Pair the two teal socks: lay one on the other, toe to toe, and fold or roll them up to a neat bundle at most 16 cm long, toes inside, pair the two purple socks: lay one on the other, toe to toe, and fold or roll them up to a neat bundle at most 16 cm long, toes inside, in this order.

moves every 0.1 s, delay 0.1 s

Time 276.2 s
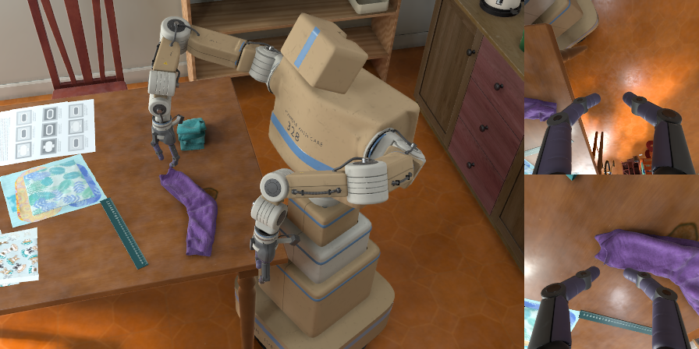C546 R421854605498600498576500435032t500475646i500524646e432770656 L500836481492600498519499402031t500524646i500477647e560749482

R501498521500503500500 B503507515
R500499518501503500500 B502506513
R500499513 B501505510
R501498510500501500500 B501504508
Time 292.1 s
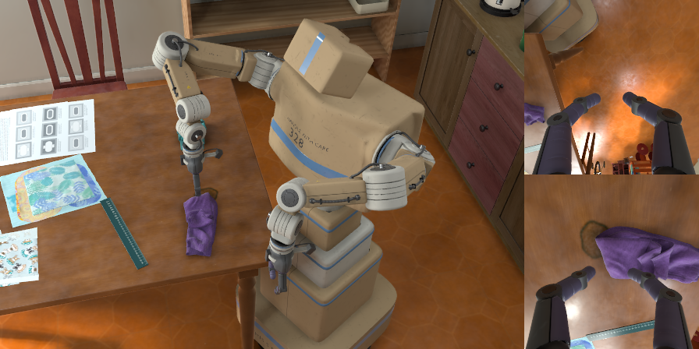C546 R448858577501600501519500402044t500469646i500530647e432763622 L508836475492600497525499403031t500524646i500477647e567749479

R498534498
R499528500499499501500
R501519500
R501512501
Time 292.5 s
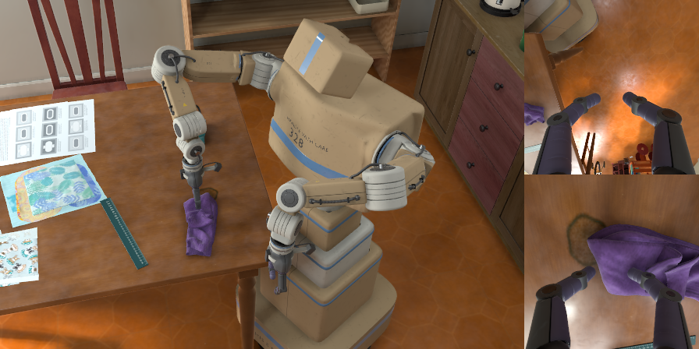C546 R447871577500600500521500402044t500469646i500530647e431772619 L508836475492600497525499403031t500524646i500477647e567749479

R501505500500500500500
hold
hold
hold
hold
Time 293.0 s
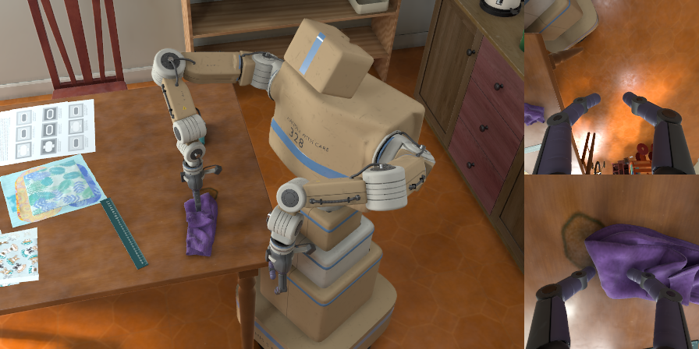C546 R447872576500600500521499402043t500469646i500529646e431773619 L508836475492600497525499403031t500524646i500477647e567749479

Ri500502502
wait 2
Ri500503502
R501501502
Rt500505500i500496501
Ri500495500
Rt500505500i500495500
R501501502t500505500i500495500
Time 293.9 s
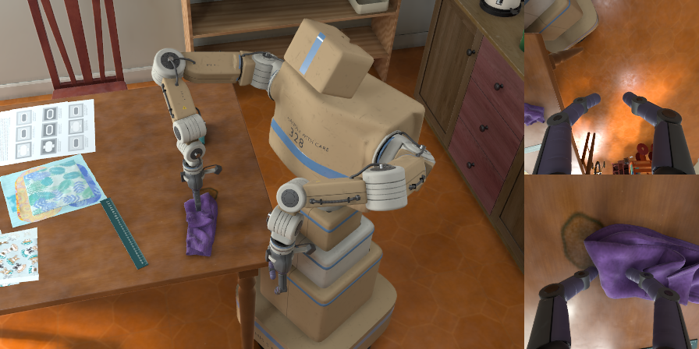C546 R447872576500600499521499402036t500474646i500527646e431773619 L508836475492600497525499403031t500524646i500477647e566749479

Rt500505500i500495500
Rt500505500
Rt500505500i500495500
Rt500505500
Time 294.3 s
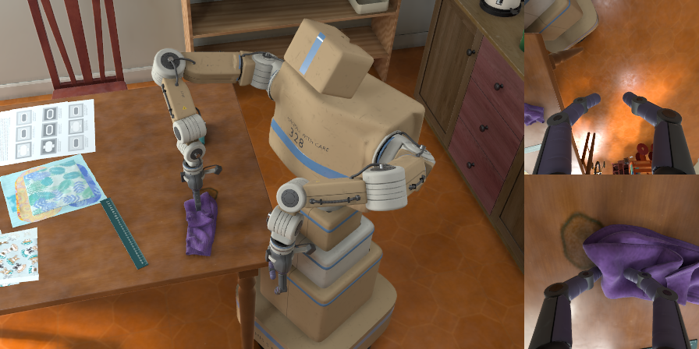C546 R447872576500600499521499402027t500480646i500524646e431773619 L508836475492600497525499403031t500524646i500477647e567749479

Rt500505500i500499500
Rt500505500i500501500
Rt500505500
Rt500505500
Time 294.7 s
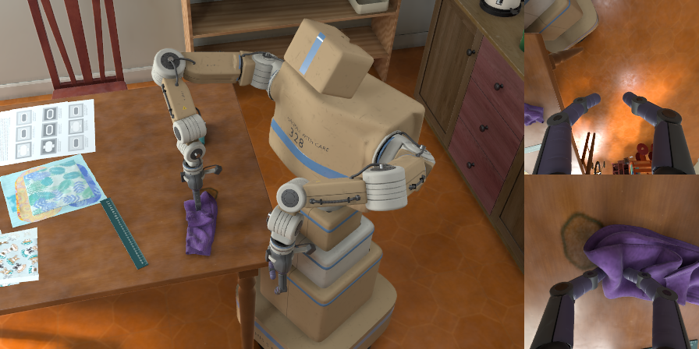C546 R447872576500600499521499402021t500486646i500524646e431773619 L508836475492600497525499403031t500524646i500477647e567749479

R501501502t500505500i500501501
Rt500505500
Rt500505500
Rt500505500
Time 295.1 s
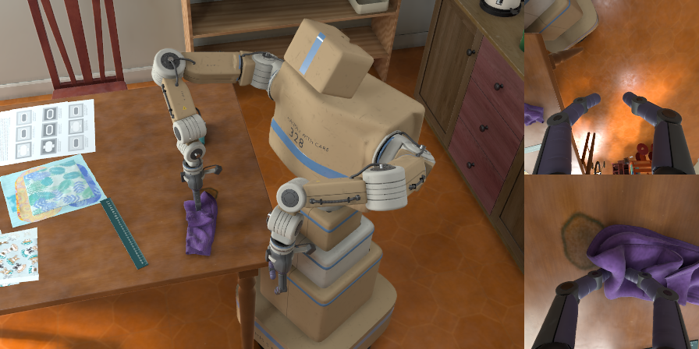C546 R447872576500600500521499402016t500492646i500525646e431773619 L508836475492600497525499403031t500524646i500477647e567749479

Rt500506500
Rt500506500
Rt500508496i500489498
Rt500519488i500470489
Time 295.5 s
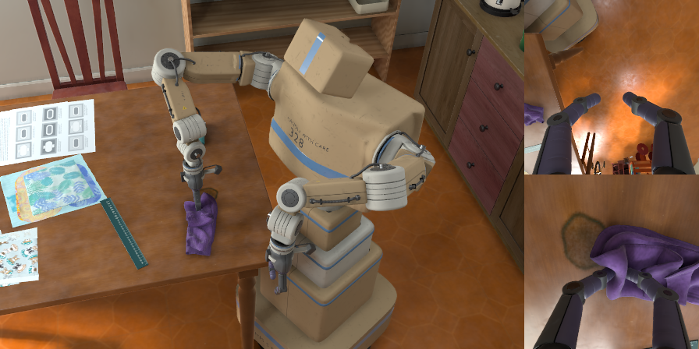C546 R447872576500600499521499402009t500498646i500524646e431773619 L508836475492600497525499403031t500524646i500477647e566749479

Rt500527480i500456477
Rt500527480i500457475
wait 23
R501493500
R502485497
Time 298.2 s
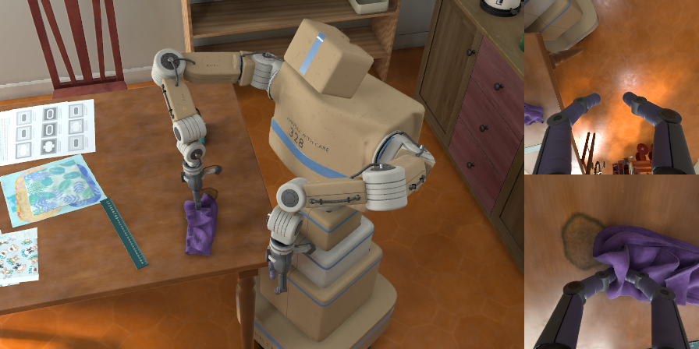C546 R447872576500600500521500402003t500501644i500520645e431772619 L508836475492600497525499403031t500524646i500477647e567749479

R502474492500501500500
R503466487500502500500
R504462480500503500500
R504463475501505500500
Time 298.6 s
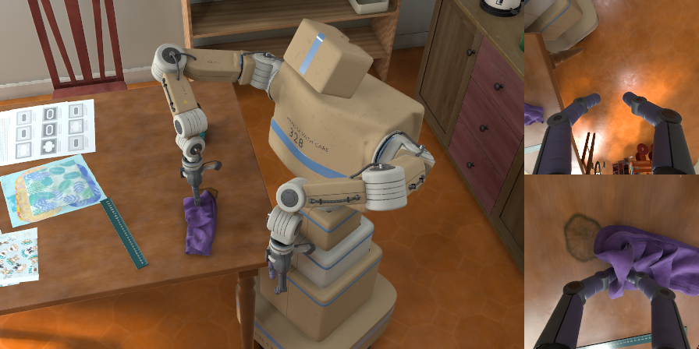C546 R448861572500600500520500402003t500500644i500520645e433765617 L508836475492600497525499403031t500524646i500477647e567749479

R505466468501506500500
R506473462501506500500e519484466
R506486458503506501500
R507498455504506502500
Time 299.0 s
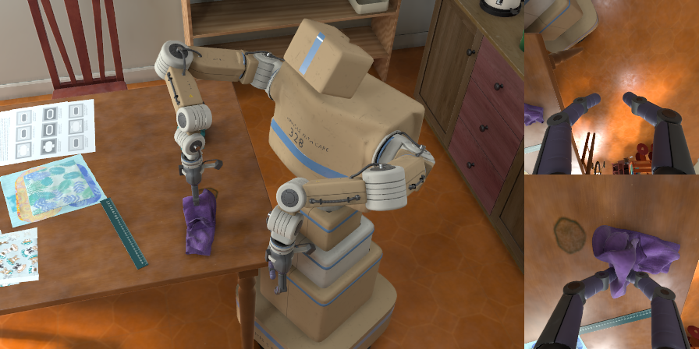C546 R450849558500600501512501401003t500500644i500520645e441759604 L508836475492600497525499403031t500524646i500477647e567749479

R507512458505506503500
R506522464505506503500
R504527474503505502500
R502528484500503500500
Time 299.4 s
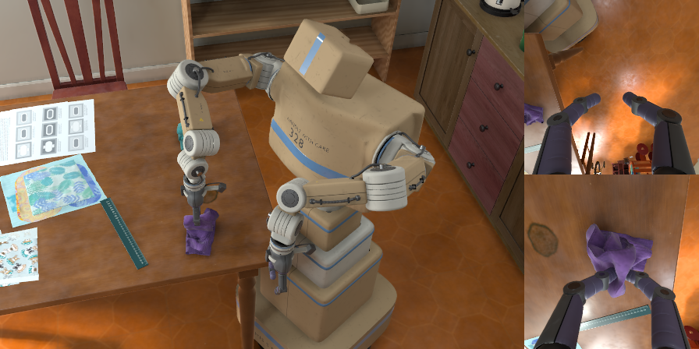C546 R452855542498600509503509400003t500500644i500520645e452766585 L508836475492600497525499403031t500524646i500477647e567749479

R500524492
R500518497499501500500
R501509500
hold
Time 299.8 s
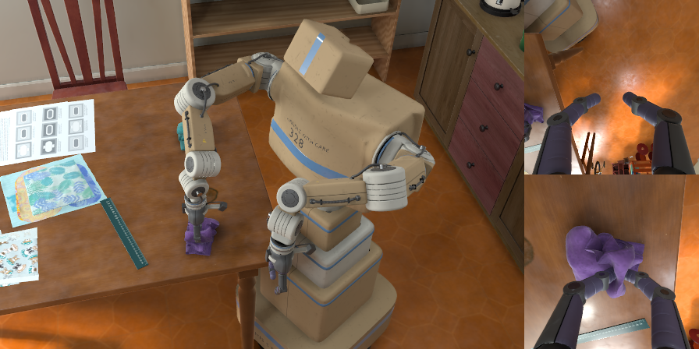C546 R452864538499600509501509400003t500500644i500520645e453772582 L508836475492600497525499403031t500524646i500477647e567749479

hold
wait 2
R500499502
hold
R500499503
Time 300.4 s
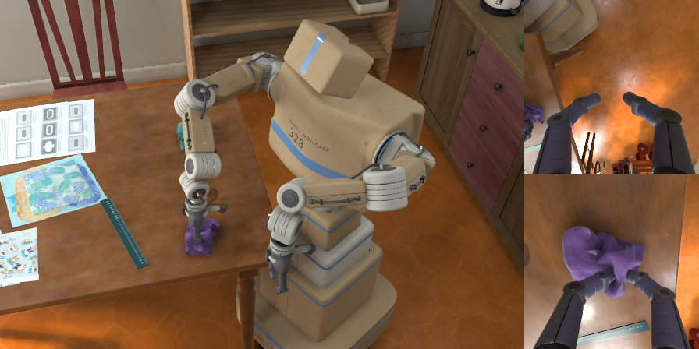C546 R452865538498600509501509400003t500500644i500520645e453772582 L508836475492600497525499403031t500524646i500477647e567749479

hold
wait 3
Rt500522484i500462480
Rt500500496i500481493
Rt500474502i500507501
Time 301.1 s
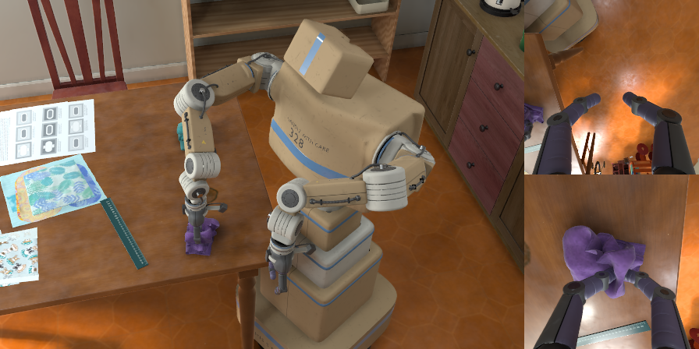C546 R452865538498600509501509400003t500498645i500518645e453772582 L508836475492600497525499403031t500524646i500477647e567749479

Rt500466502i500518502
Rt500466501i500524503
Rt500484499i500514501
Rt500496500i500505500
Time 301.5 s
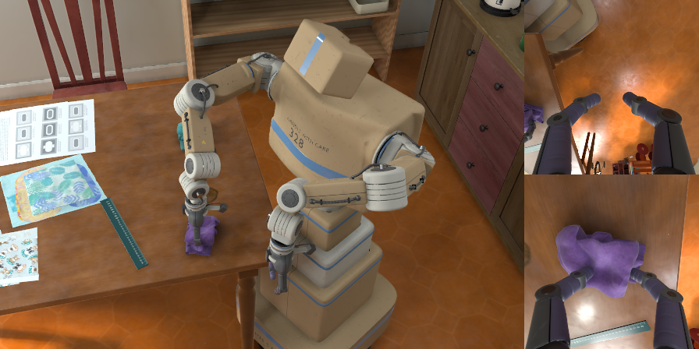C546 R452865538498600509501509400058t500462646i500536647e453772582 L508836475492600497525499403031t500524646i500477647e567749479

hold
Ri500499500
Rt500501500
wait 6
R501499497499500499500
R501498490497500499500
R501498482494500499500
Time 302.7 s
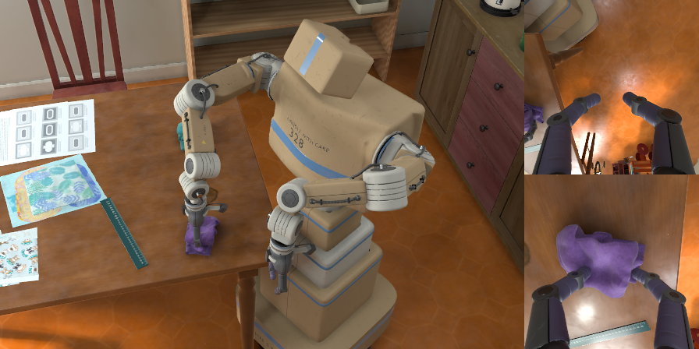C546 R452865537499600508501508400056t500464646i500536647e453772581 L508836475492600497525499403031t500524646i500477647e567749479

R501497475492500498500
R500491474491500499500
R499481479490500500500
R498470490490500502500e492480513
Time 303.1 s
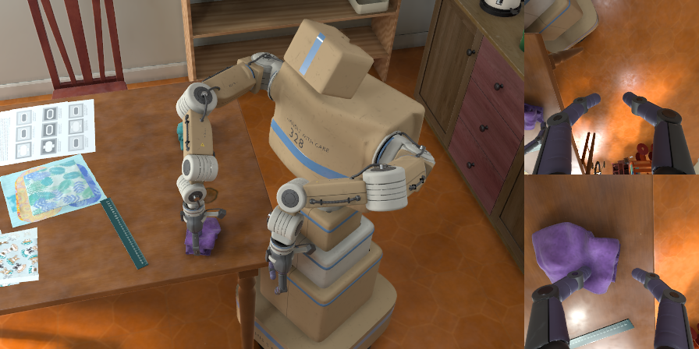C546 R452862527501600497501497400056t500464646i500536647e454772581 L508836475492600497525499403031t500524646i500477647e567749479

R497461506491500504500
R495459522495500504500
R493465536500500501500
R491471543504500499500
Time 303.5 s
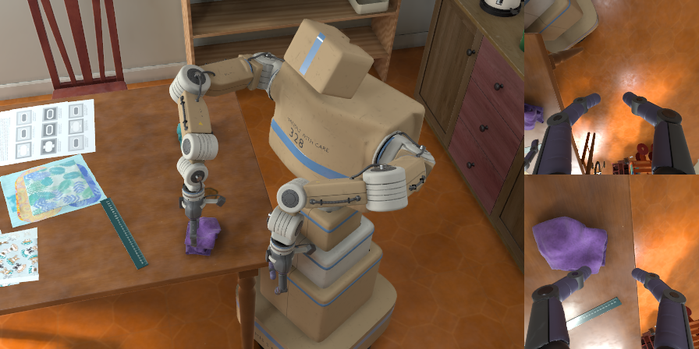C546 R450848530496599487501487401056t500464646i500536647e447760593 L508836475492600497525499403031t500524646i500477647e567749479

R490475547506500498500
R491480542506500499500e493483526
R494486532505500499500e499483518
R497491519e502488509
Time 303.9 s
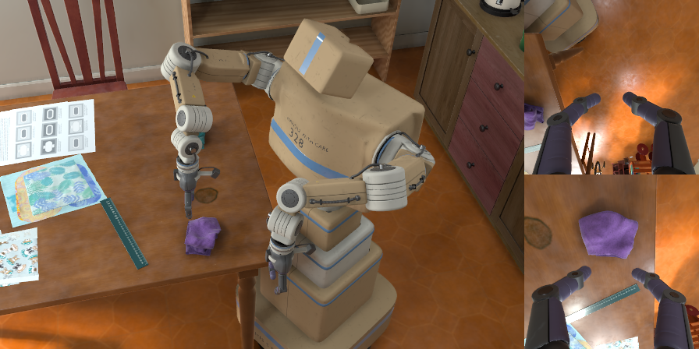C546 R446839547497600493501493400056t500464646i500536647e443753605 L508836475492600497525499403031t500524646i500477647e567749479

R499496508502501499500e502495502
Re502499498
hold
hold
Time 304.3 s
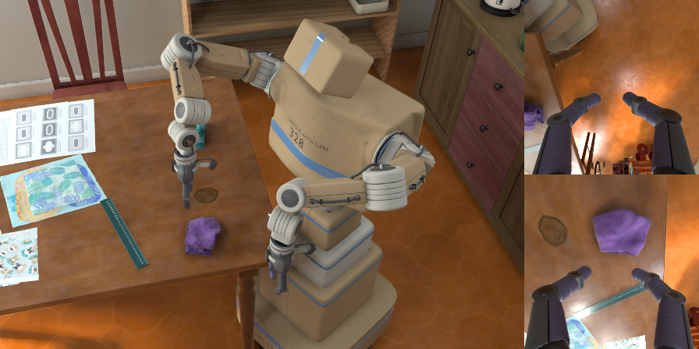C546 R446837550499600495500495400056t500464646i500536647e444751606 L508836475492600497525499403031t500524646i500477647e567749479

hold
hold
hold
hold
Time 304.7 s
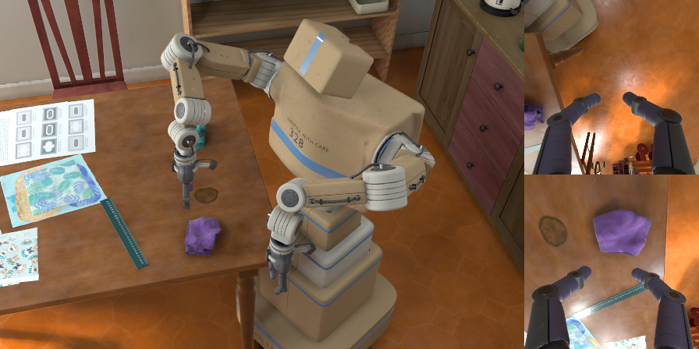C546 R446837550499600496500496400056t500464646i500536647e444751606 L508836475492600497525499403031t500524646i500477647e567749479

hold
hold
hold
hold
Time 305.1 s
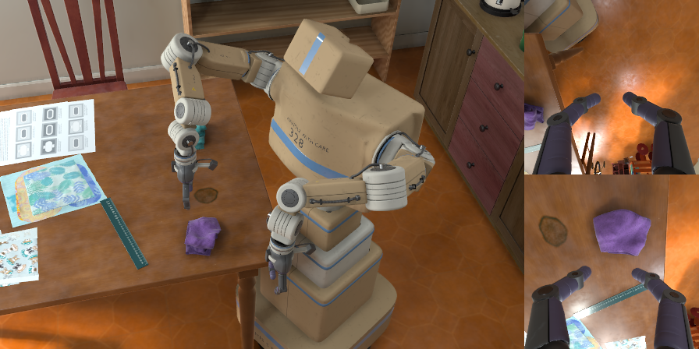C546 R446837550499600496500496400056t500464646i500536647e444751606 L508836475492600497525499403031t500524646i500477647e567749479

done
